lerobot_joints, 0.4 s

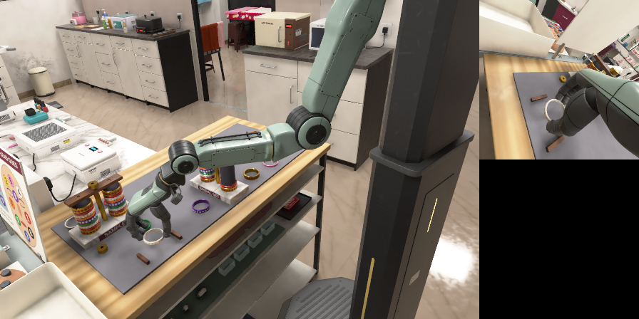R joints -69 14 79 -11 -58 18, 305 561 67, 0 0 -100, 59 81 0, 54, tips 20 16 149, 27 89 150, 5 89 150, -16 83 145. Torso joints 802. Base. Camera -454 750 723, 71 -48 -51, -59 -80 -7
{"j1.pos": -69.4, "j2.pos": 14.2, "j3.pos": 79.4, "j4.pos": -10.8, "j5.pos": -57.7, "j6.pos": 18.2, "grip.pos": 47, "thumb_x.pos": 19.6, "thumb_y.pos": 15.9, "thumb_z.pos": 149.1, "index_x.pos": 27.1, "index_y.pos": 89.1, "index_z.pos": 149.8, "middle_x.pos": 5.2, "middle_y.pos": 88.5, "middle_z.pos": 149.6, "ring_x.pos": -15.9, "ring_y.pos": 83.0, "ring_z.pos": 145.4, "t1.pos": 802.5, "forward.pos": 0.0, "left.pos": 0.0, "turn_left.pos": 0.0}

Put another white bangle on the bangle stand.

{"j1.pos": -60.1, "j2.pos": 6.8, "j3.pos": 99.7, "j4.pos": 4.3, "j5.pos": -69.5, "j6.pos": -7.1, "grip.pos": 34, "thumb_x.pos": 19.8, "thumb_y.pos": 20.3, "thumb_z.pos": 148.9, "index_x.pos": 27.0, "index_y.pos": 86.4, "index_z.pos": 149.4, "middle_x.pos": 5.3, "middle_y.pos": 87.0, "middle_z.pos": 149.0, "ring_x.pos": -15.9, "ring_y.pos": 83.6, "ring_z.pos": 145.4, "t1.pos": 802.6, "forward.pos": 0.0, "left.pos": 0.0, "turn_left.pos": 0.0}
